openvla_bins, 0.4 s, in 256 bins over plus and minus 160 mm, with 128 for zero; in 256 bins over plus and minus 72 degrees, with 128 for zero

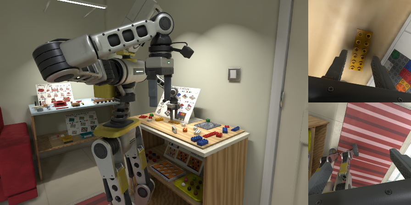R 21 -11 551, 2 98 18, -38 18 -91, 110. L 157 123 1452, 2 98 18, 69 -14 71, 46. Base. Camera 442, -2 -98 -18

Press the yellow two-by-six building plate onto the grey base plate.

128 128 128 128 128 128 255 129 144 131 128 127 128 109 128 128 128
